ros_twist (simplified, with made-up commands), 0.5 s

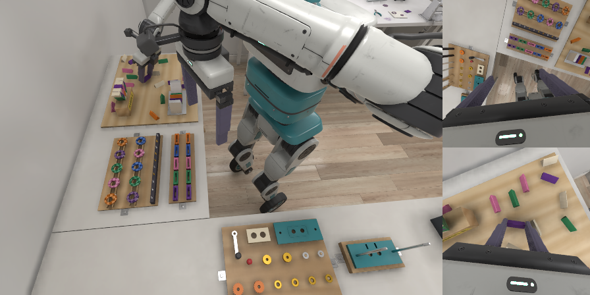R 432 -482 887, 20 -33 -92, -86 -51 0, 49. L 423 123 1168, 0 0 -100, 0 -100 0, 128. Base. Camera 569 419 1532, -30 -47 -83, -86 52 2

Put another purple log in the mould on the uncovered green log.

right_twist: {linear: {x: -0.021, y: 0.061, z: 0.164}, angular: {x: 0.00, y: -0.01, z: -0.51}}
right_gripper: {position: 0.045}
left_twist: {linear: {x: 0.000, y: 0.000, z: 0.000}, angular: {x: 0.00, y: 0.00, z: 0.00}}
left_gripper: {position: 0.128}
cmd_vel: {linear: {x: 0.000, y: 0.000}, angular: {z: 0.000}}
